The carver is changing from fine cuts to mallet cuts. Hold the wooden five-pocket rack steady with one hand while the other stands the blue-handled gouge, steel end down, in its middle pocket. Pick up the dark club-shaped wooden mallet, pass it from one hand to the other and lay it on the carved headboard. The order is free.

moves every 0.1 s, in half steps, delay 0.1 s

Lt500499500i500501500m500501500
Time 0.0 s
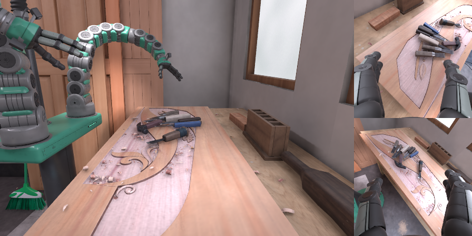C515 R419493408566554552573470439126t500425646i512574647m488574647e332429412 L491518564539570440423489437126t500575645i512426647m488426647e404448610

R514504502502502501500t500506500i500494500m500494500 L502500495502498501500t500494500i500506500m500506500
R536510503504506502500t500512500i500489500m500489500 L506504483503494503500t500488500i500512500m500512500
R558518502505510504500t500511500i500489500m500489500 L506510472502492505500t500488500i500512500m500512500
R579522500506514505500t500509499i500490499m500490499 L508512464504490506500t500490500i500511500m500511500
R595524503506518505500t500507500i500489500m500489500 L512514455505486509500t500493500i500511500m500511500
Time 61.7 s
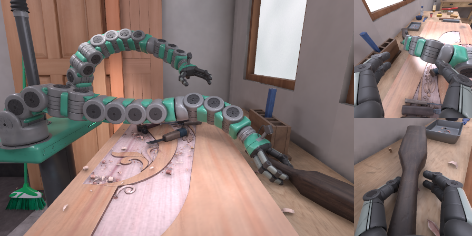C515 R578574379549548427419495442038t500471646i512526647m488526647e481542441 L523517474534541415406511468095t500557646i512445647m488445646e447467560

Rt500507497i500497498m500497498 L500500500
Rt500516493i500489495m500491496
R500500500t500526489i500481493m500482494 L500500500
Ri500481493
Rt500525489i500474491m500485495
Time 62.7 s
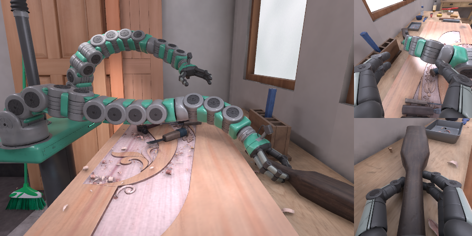C515 R578575379549547427418496442024t500479643i512525646m488516644e481542441 L523517474534541415406511468095t500557646i512445647m488445646e447467560

Re501476503
hold
hold
hold
R498486499493500497500e499468513
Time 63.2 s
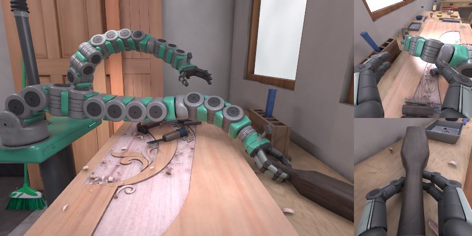C515 R578574379549547427418496442024t500479643i512525646m488516644e481540442 L523517474534541415406511468095t500557646i512445647m488445646e447467560

R497476501487500494500e496442524
R490464507486498492500e490436531
R486454507486498492500 L500500500
R475440511492498494500
R465432510495496498500
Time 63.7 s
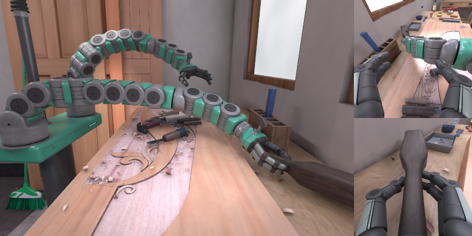C515 R575567380552539424419494442024t500479644i512524646m488516644e480527447 L523517474534541415406511468095t500557646i512445647m488445646e447467560

R459432508496492500500
R458444505497486503500
R460450502498480505500
R459456499498476505500t500524490m500484494e437430460
R459462494498474505500
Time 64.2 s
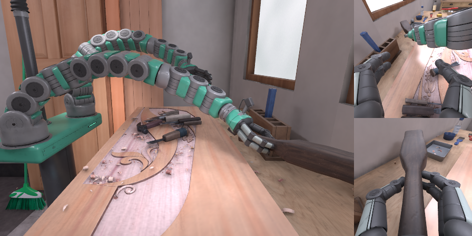C515 R564552382560542432427492432024t500479644i512524646m488517644e467501445 L523517474534541415406511468095t500557646i512445647m488445646e447467560

R457466494497472507500
R458464492497470507500
R457462494499468508500
R452456489499466508500
R453454488497466507500
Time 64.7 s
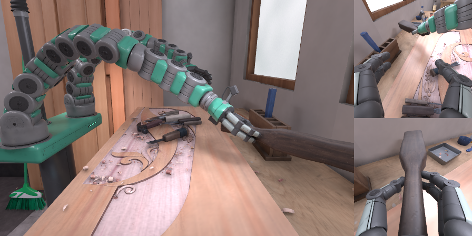C515 R552544382572549451450488414024t500478644i512523646m488516645e448483426 L523517474534541415406511468095t500557646i512445647m488445646e447467561

R457458487498468505500
R463458485498472505500
R471470487497478503500
R482474487496486498500
R490482489499490497500
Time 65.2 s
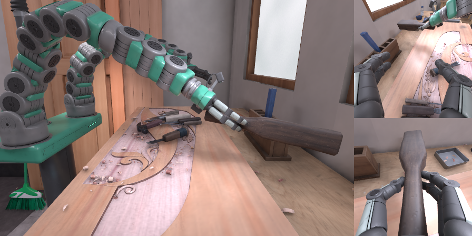C515 R542537382578555470475484405024t500478644i512523646m488516645e433468411 L523517474534541415406511468095t500557646i512445647m488445646e447467561

R494482489499490497500
R495482491497490497500
R495480491497492497500
R501468494498492495500
R501466494499490493500e496482505
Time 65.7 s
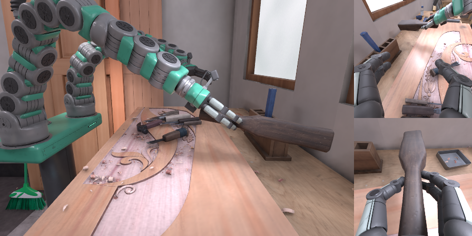C515 R538535381579556476482483403024t500478644i512523646m488516645e431463410 L523517474534541415406511468095t500557646i512445647m488445646e447467560

R496478494500490496500e500486509
R484490493499480497500
R472484489497468497500
R465478486495464491500 L500500496501504498500
R464480488495462487500 L498500490501508498500
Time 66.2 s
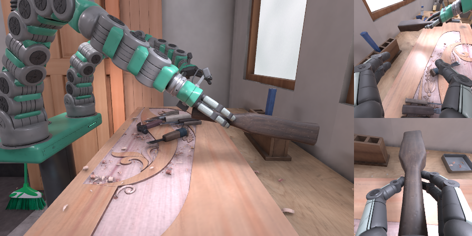C515 R532534381582556490501482402024t500478644i512522646m488516645e428459410 L523517474534541415406511468095t500557646i512445647m488445646e447467561

R465486491496462485500 L500502485502510496500
R463488490494462484500i500477491m500484492 L501500478501514494500
R461490489497462483500 L497502472501518492500
R460492491496462485500 L498502471502520490500
R460492491496462485500 L500502467502522490500
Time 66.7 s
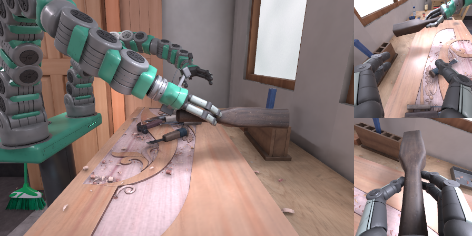C515 R521532380585550516532476408024t500478644i512522646m488516645e417460393 L523517469525541412403516480095t500557646i512445647m488445646e450469556

R462492492496462485500 L501504468501524492500
R463494490498462484500 L498504466501524492500
R462494492498462484500 L498504466502524490500
R463494494498462486500 L500502465500522489500
R468492499499460488500 L500502467500522491500
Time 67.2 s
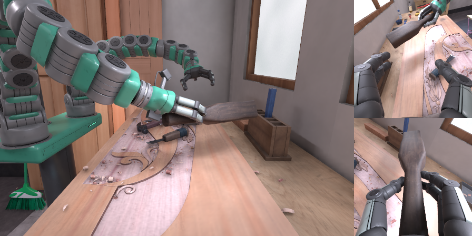C515 R511532379578545542559468426024t500478644i512522646m488516645e412464378 L522518460509541409403525502095t500557646i512445647m488445646e457474544

R475494502499462488500 L500504467501524492500
R479496508499462488500 L500502467502524490500
R486490516498462490500 L500504467502522490500
R492492523499462493500 L501502468500520491500
R496492524498462495500 L500504471501520494500
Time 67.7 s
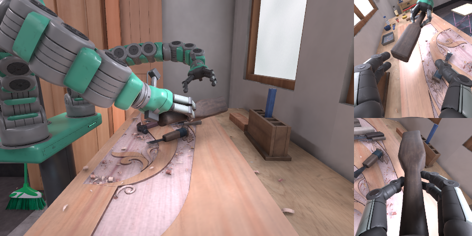C515 R504531383561546565579462452024t500478644i512522646m488516645e415468369 L522519451493543410408533523095t500557646i512445647m488445646e465484531

R496494524498466495500 L500504476501516494500
R498492519500474496500 L498500484500512496500
R496496514503482497500 L498502486499510497500e518514495
R498494504504490495500 L500500496
R499496502506496496500
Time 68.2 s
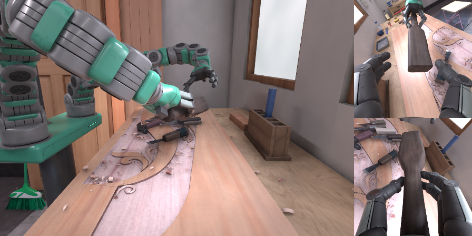C515 R502531388544549575588460475024t500478644i512522646m488516645e422473367 L521520446484544412414537534095t500557646i512445647m488445646e472492525

hold
R500496500508500497500
R501496498510500498500 Lt500499499m500501500
L491506491499496497500i500501499
R500496500508500497500 L479516484498490495500t500497500i500500499m500502500
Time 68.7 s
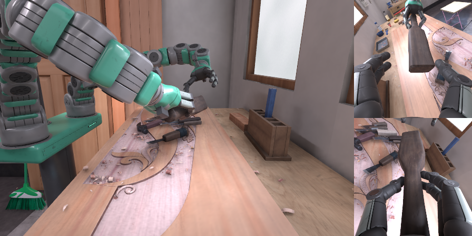C515 R503531388543548577588460475024t500478644i512522646m488516645e423474366 L522520446485544412414537534094t500556645i512445647m488445646e472492526

L468524474496486494500t500495500i500504499m500506500
R500496500 L462530467497484492500t500498500i500502500m500503500e440462501
L462534459499486493500t500488501i500510501m500509501e447480496
L474536442500492496500t500498500i500503500m500502500e473496477
L488534433t500492500i500509500m500509500e496512456
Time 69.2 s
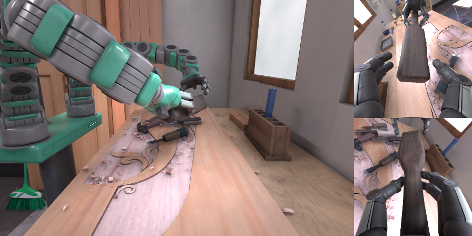C515 R503530389543547577588459475024t500478644i512522646m488516645e423474365 L513527437497541409413543522080t500548646i512451647m488451647e459484525

L499530440t500504500i500498500m500498500e501520450
L500522452t500498500i500505500m500505500
L500518461t500487499i500513499m500513499
L500516467t500474496i500523497m500522497
L499510482t500471494i500524496m500524496
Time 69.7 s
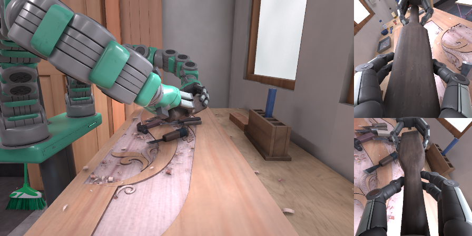C515 R503531389543547577588459475024t500477644i512522646m488516645e422474366 L513534423498542409413544522067t500543645i512459646m488458646e459489513

Rm500483491 L497502492t500469492i500526495m500527495
R500496504508500497500 Lt500468492i500527495m500527495
L498500495
hold
hold
hold
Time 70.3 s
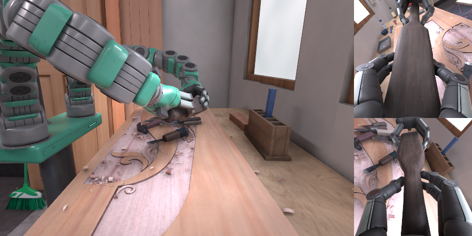C515 R502531388544548576588459475024t500477645i512521646m488516644e422474366 L513534422498542409413544522065t500541645i512460646m488459646e459489512

R502498505503500499500t500518494i500485495m500488495
Rt500505499i500495499m500496499
Rt500499500i500501500m500501500
R500500504t500499500i500501500m500501500
Rt500499500i500502500m500502500 L497496497500500500500
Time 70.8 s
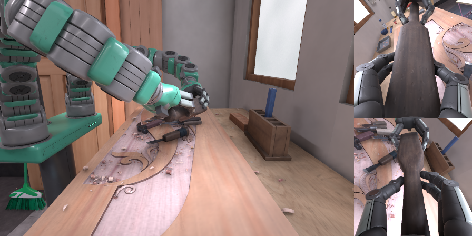C515 R503530388544548576588459475029t500474645i512522646m488518645e422473366 L513535421498542409413544522065t500542645i512460646m488460646e459490512

Rt500500499i500503500m500501499
Rt500496499i500507500m500508500
Rt500488499i500512500m500517500
Rt500481499i500516500m500526500 L502496501
Rt500480500i500518500m500522501
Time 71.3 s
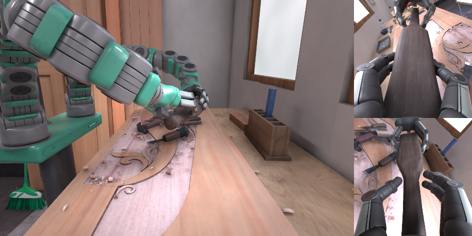C515 R503530389544547577588459474048t500466645i512531646m488530645e422474366 L512535421498542409413544522065t500542645i512461646m488460646e458489511

Rt500487501i500515500m500515501
Rt500494501i500510500
hold
hold
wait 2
R496496498
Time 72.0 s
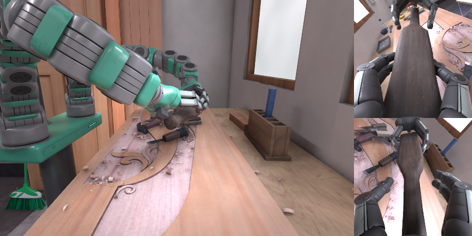C515 R503531389544547577588459474082t500449646i512549647m488549647e422474366 L512535421499542409413544522065t500542645i512461646m488460646e458489511

R488482492
R478462486 L502498501499500502500
R466442474 L508506501501498507500
R455430458500504500500 L514518502504494511500
R451434438500512500500 L523530502509492519500
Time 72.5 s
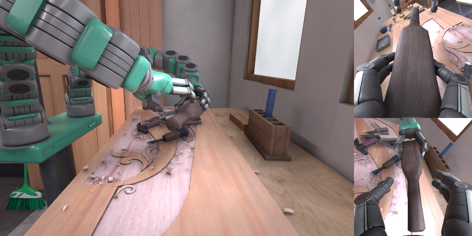C515 R497521384545547576587459474082t500449646i512549647m488549647e418469365 L514536421498544410411541522065t500542645i512461646m488460646e459490511

R453444424501518498500 L532538501511490525500
R456452419501520498500 L537546501514490528500
R460458423502520501500 L539544502513488530500
R472468441502516501500 L539546502514488528500
R482480463500510500500 L535542500511490525500
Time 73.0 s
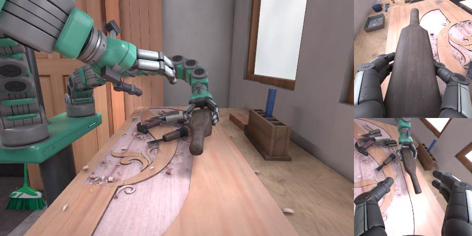C515 R485507364557546568582459459082t500449646i512549647m488549647e401461358 L522548421494554416403516517065t500542645i512461646m488460646e467501505

R490492482 L529538500508492521500
L517536501504494515500
L511530500501496507500
L505530502500498504500
L504526502
